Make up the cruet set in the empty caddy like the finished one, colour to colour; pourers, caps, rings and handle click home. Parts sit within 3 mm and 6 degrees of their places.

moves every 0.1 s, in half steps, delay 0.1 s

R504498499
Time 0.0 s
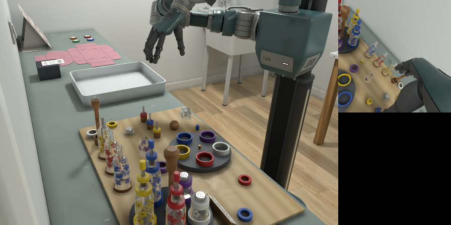C528 R501574486500600500425500434096t515488623i521606624m504606625r487607622l472604602e494559575

B501504494
B503514480
R504500499 B505528461
B508539446
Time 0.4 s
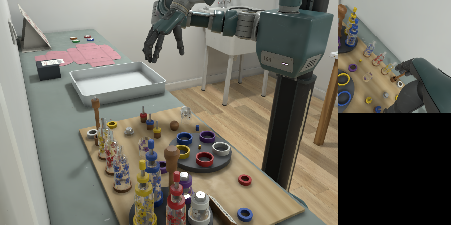C528 R500574487500600500422500437096t515488623i521606624m504606625r487607622l472604602e496559575

B510544440
B510542441
B508535450
B505524465
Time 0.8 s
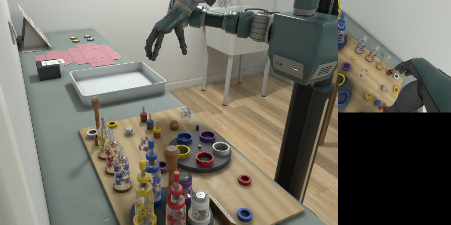C528 R501574491500600500413500451096t515488623i521606624m504606625r487607622l472604602e511559579

B502511484
hold
hold
hold
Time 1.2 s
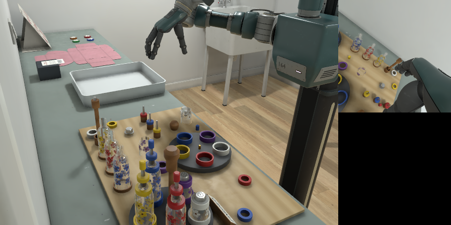C528 R500574493500600500411500455096t515488623i521606624m504606625r487607622l472604602e517559581

hold
hold
hold
hold
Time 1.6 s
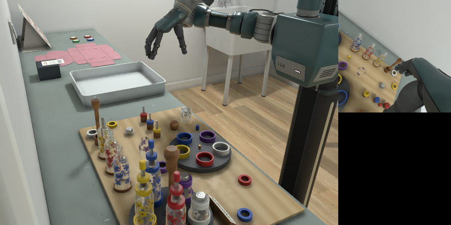C528 R500574493500600500411500455096t515488623i521606624m504606625r487607622l472604602e517559581

hold
hold
Ri501500500r500494501l500499500
Ri502500500m501500500r500467498l502482507
Rm502500500r502438474l505451500
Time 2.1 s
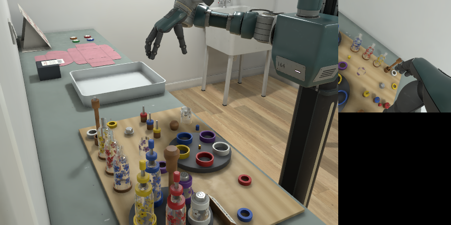C528 R500574493500600500411500455096t515488623i522605624m504606625r487603622l472603603e517559581

Ri502500500m502500500r502443453l507437475
Rr503467451l505454453
Rr502492470l503481460
Rr500499490l500499479
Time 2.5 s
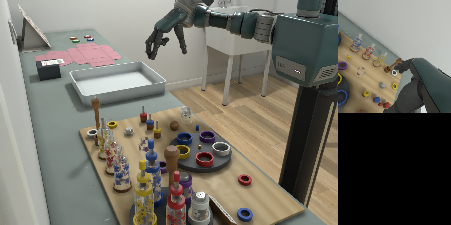C528 R500574493500600500411500455096t515488623i524605624m506606625r490540575l478538573e517559581

Rl501500496
R501504494500498500500t500505501i500492501m500495500r500501496l501501496
R495512483500494500500t500510501i500486501m500489500
R487528472500488500500t500511501i500486501m500488500
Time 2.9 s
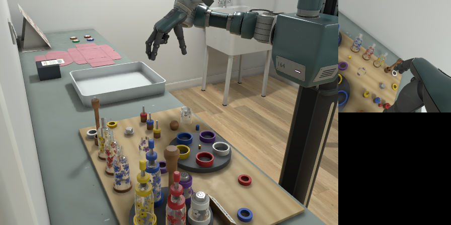C528 R500574492500600500411500455096t515489623i524604625m506606625r490540569l479538562e517559580

R482548465500486500500t500513500i500495500m500488500r500500499
R479564461500484502500t500505500i500496500m500495500
R476576455500484502500t500506500m500495500
R476582454500484500500t500508500i500496500m500496500r500500499
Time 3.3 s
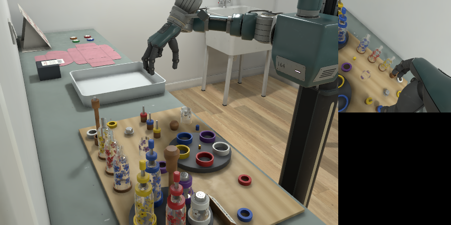C528 R495586484500600500416500445073t515503624i524590626m506591625r490540566l479539560e515564577

R476586454500484500500t500502500i500499500m500499500
R476586455498482500500m500499500e497536484
R476586455498482500500
R474584456498484502500t500499500
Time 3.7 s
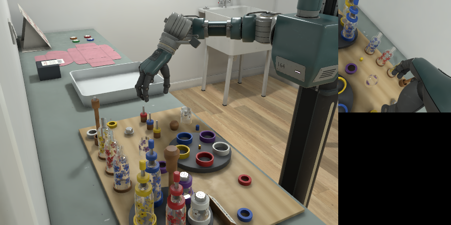C528 R490602476501600500423501436067t515506624i524588626m506589625r490540566l479539559e514573573

R476586455500484502500
R479582459500484500500
R484572466498484500500
R488558478498488502500
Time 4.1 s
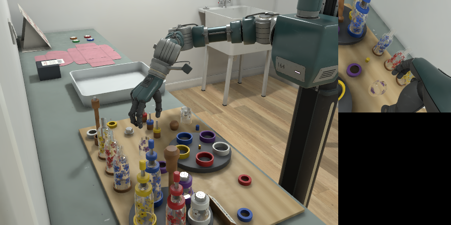C528 R484622466501600500432501426068t515505624i524588626m506589625r490540566l479539559e514581567

R494542487498490502500
R499526492
R501512496500498500500
hold
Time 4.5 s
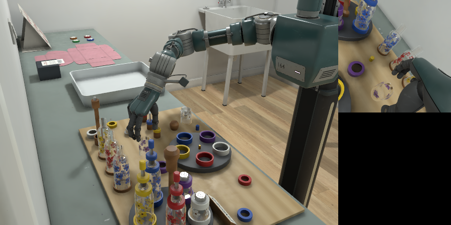C528 R482631463500600500437500422068t515505624i524588626m506589625r490540566l479539559e514586564

hold
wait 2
R504496499
hold
hold
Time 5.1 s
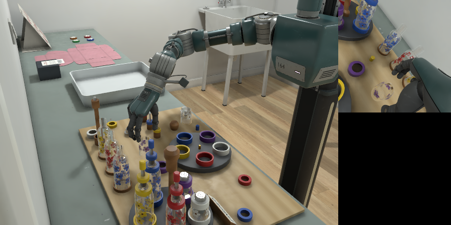C528 R482631463500600500437500422068t515505624i524588626m506589625r490540566l479539559e514586564

hold
R501516496t500505500i500496500m500495500
R499534494e503510493
R499544494t500505500i500496500m500495500
R502540498t500505500i500496500m500495500
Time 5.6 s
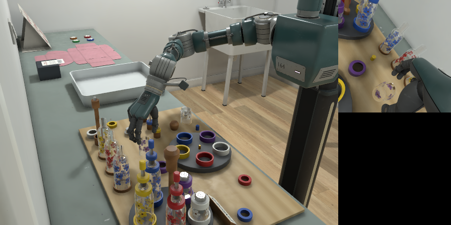C528 R482633462500600500437500422064t515507624i524587626m506586625r490540566l479539559e514588563

R504532499t500505500i500496500m500495500
R502520500i500495500m500495500
R502512500t500504500i500495500m500495500
Rt500504500i500495500m500495500
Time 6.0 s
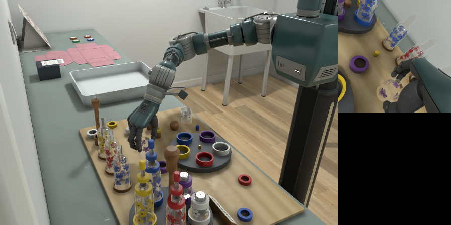C528 R482641462500600500437500422052t515514624i524581626m506580625r490540566l479539559e515590563

Rt500504500i500495500m500495500
Rt500504500i500495500m500495500
Rt500504500i500494500m500495500
Rt500504500i500494500m501499500
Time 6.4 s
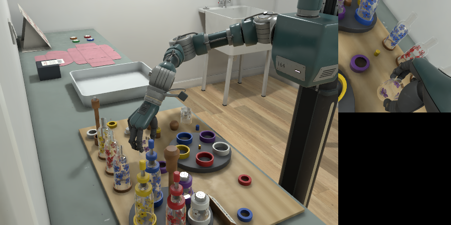C528 R482642462500600500437500422042t515518624i524575626m506574625r490540566l479539559e515591563

Rt500499500i500494500
Rt500506499i500497499m500497499
R504496499t501513498i499495499m500493498r500500497l500500498
R506480501500496500500t501515497
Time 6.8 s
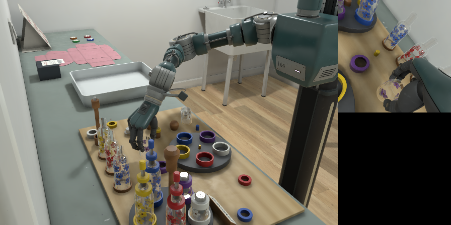C528 R482642462500600500437500422040t515517625i524571626m507573625r490540566l479539559e515591563

R511462502500492500500t501513498i499495499r500500497l501500497
R530452509500490500500t501514497i499493498m500493498r500500497l501501497
R551452515500488500500i499492498m500492498r500500497
R571458522500488500500t501516497i499491498m499491498r500500497l500500498
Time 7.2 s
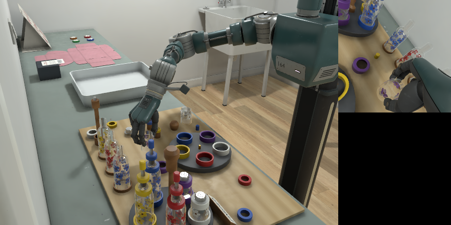C528 R483637463500600500440500420038t516519624i524572626m507572625r490540563l479539557e515588565

R584466526500486500500t501518496m499491497r500500497l500500498e505484540
R592476529500486500500i499491498l500500498e507486539
R595482530502486500500m500491497r500501497l500501498e508492535
R594486528502486498500l500501498e509498531
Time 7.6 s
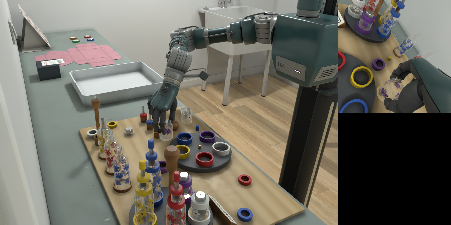C528 R498629468499600499448499415037t516519624i524571625m506571625r490540559l479540554e516585573

R594488528500486498500e509496531
R595492530500486498500
R593498530500486498500r499501499l500501499
R581504524502486500500
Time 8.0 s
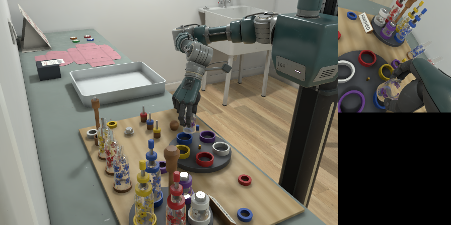C528 R520626475500600499458499409037t516519624i524571625m506571625r490541557l478541552e518584580

R566512519502488500500
R545518512500490500500r500502499
R526522508500494498500
R511514502
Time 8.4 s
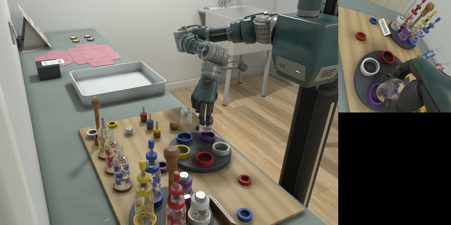C528 R534628480499600500466500406037t516519624i524571625m506571625r490542556l478542551e520587583

hold
hold
R504498499500498500500
hold
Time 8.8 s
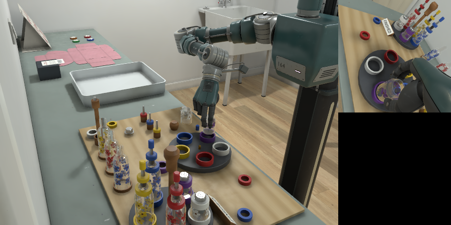C528 R535630480500600500467500406037t516519624i524571625m506571625r490543555l478542551e520588584

hold
R502500498
R499504496
R499508496
R499508494
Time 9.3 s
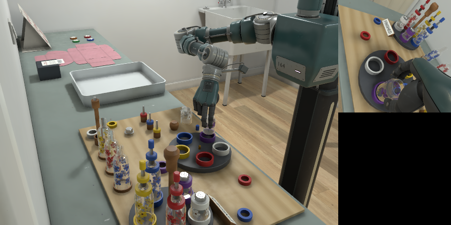C528 R535630480500600500468500405037t516519624i524571625m506571625r490543555l478542551e520588584

R499508494
R499510496
R502510498
R502510500
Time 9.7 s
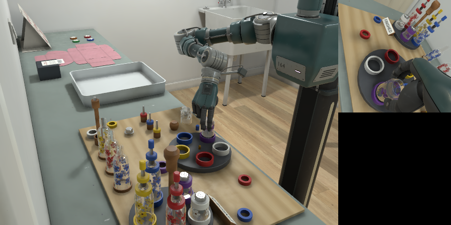C528 R534633479500600500468500405037t516519624i524571625m506571625r490543555l478542551e520589583

R504510499
R502510500
R502510500
R502510500t500518496
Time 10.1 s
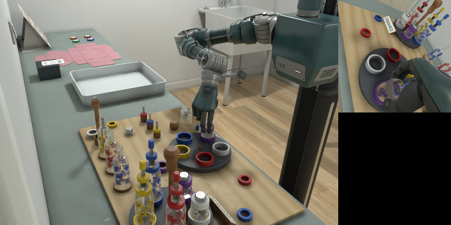C528 R535635479500600500468500405037t516519624i524571625m506571625r490543555l478542551e521590583

R504512499
R504512499
R502510500
R502512500
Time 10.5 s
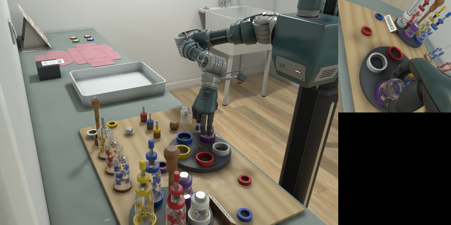C528 R535637479500600499468499405037t515519624i524571625m506571625r490543555l478542551e521591583

R502500500
R502498500
hold
hold
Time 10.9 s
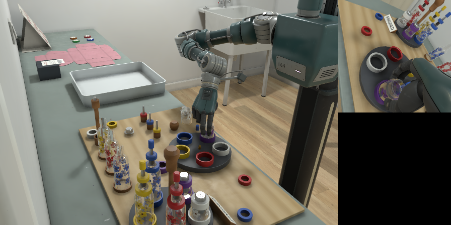C528 R535637479500600500468500405037t515519624i524571625m506571625r490543555l478542551e521591583

hold
R502500500
Rt500514498i499494499m500494499
R502498500t500505500i500498500m500498500
Rt500499500i500501500m500501500
R502498500t500499500i500501500
Rt500498500i500502500m500502500
Rt500498500i500502500m500502500
Rt500495500i500506500m500507500r500499501l500499501
Rt500496500i500506500m500506500r500499502
Rt500498500r500498506l501498505
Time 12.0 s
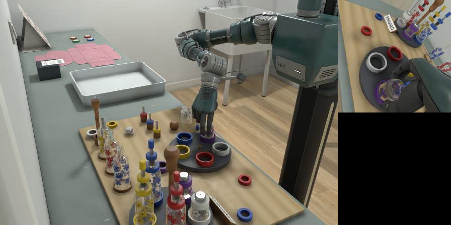C528 R534637479500600500468500405045t515515624i524575625m506575625r490543556l478542551e521591584

Rr500499504l501499504
R502492500t500497500i500505500m500504500r500498507l500500505
R502474500t500492500i500509500m500509500r500499505l500499504
R500454502r500499505l501499504
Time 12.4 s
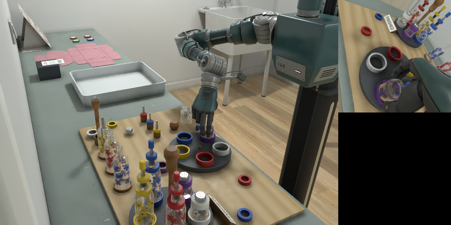C528 R534637479500600500468500405052t515513624i524580625m506580625r490541561l478540556e521591584

R497440509r500500502
R490444526r500500501
R477462557
R467484581
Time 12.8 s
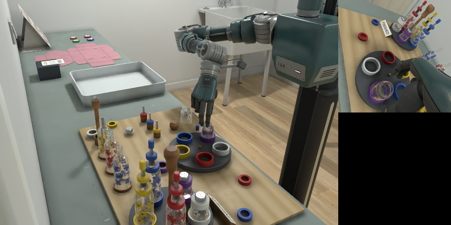C528 R533626482500600500468500405068t515505624i524588625m506588625r490540566l479539559e521585586

R465498589
R465506587
R464510585
R465514581
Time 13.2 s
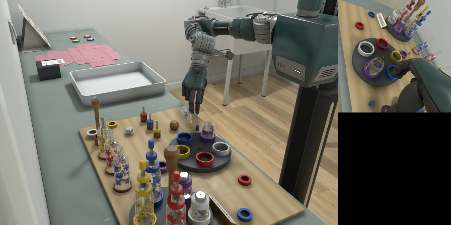C528 R525624500500600499468499405068t515505624i524588625m506588625r490540566l479539559e533579606

R471518568
R480522550
R487524531
R495520517
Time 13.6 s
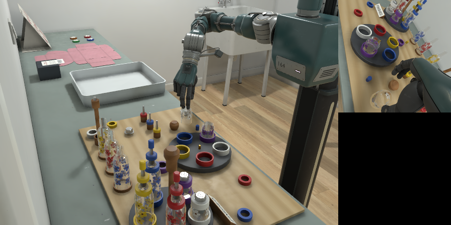C528 R519628515500600499468499405068t515505624i524588625m506588625r490540566l479539559e544573618

R499510506
hold
R504500497
hold
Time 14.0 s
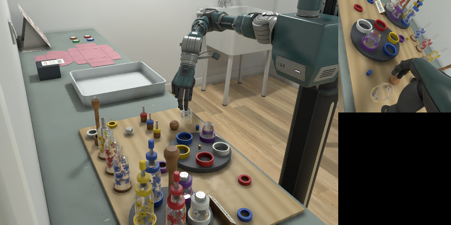C528 R517631517500600500468500405068t515505624i524588625m506588625r490540566l479539559e546573620

R504508497t500506500i500495500m500495500
R502524498
R502538498m500495500
R502540498t500505500i500495500m500495500
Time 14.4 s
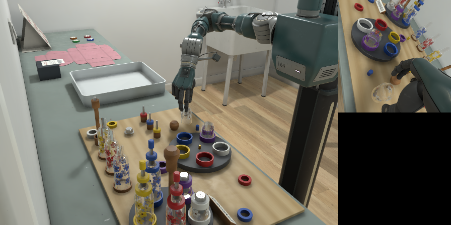C528 R518633517500600500468500405061t515509624i524584625m506585625r490540566l479539559e546574619

R504536499t500504500i500495500m500495500
R504528499t500504500i500495500m500495500
R504518499t500504500i500495500m500495500
R502508500t500504500i500495500m500495500
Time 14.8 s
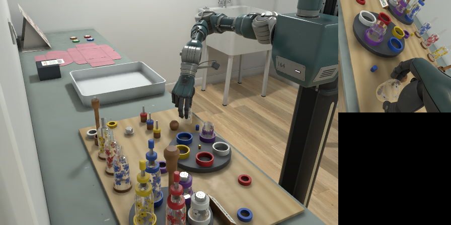C528 R518641517500600500468500405051t515514624i524579625m506579625r490540566l479539559e545576618

Rt500504500i500495500m500495500
Rt500504500i500495500m500495500
Rt500504500i500495500m500495500
Rt500499500i500494500m500498500
